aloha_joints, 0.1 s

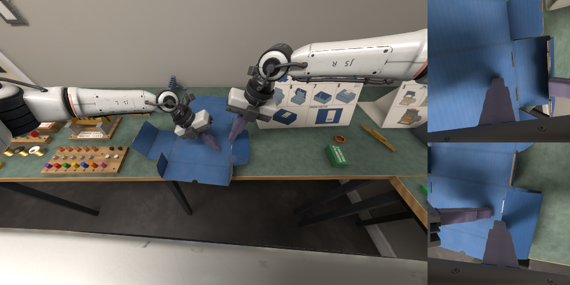R joints 105 26 -111 95 -71 62 -115, 471 -39 944, 1 25 -97, -4 -97 -25, 0. L joints 85 34 -104 92 -69 45 -137, 474 16 867, -1 -58 -82, -3 -81 58, 0. Torso joints 371. Base. Head 4 53. Camera 143 5 1332, 61 4 -80, 7 -100 0
[1.481, 0.602, -1.818, 1.612, -1.208, 0.790, -2.384, 0.00, 1.840, 0.452, -1.930, 1.658, -1.233, 1.088, -2.011, 0.00, 0.371, 0.000, 0.000, 0.000, 0.068, 0.921]

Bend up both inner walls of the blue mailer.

[1.481, 0.591, -1.833, 1.605, -1.206, 0.781, -2.385, 0.00, 1.827, 0.382, -1.919, 1.615, -1.232, 1.079, -1.981, 0.00, 0.370, 0.000, 0.000, 0.000, 0.068, 0.918]
